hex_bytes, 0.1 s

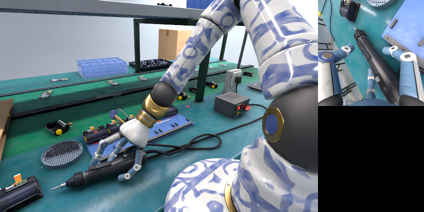R -126 365 355, -58 70 -42, 56 72 41, 74, tips 0 -52 146, 33 20 146, -38 22 146. Base. Camera 399, 1 44 90, 100 -3 0

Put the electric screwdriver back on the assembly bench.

7FE78B7927E98068018118008117FC800800800800800800800800800
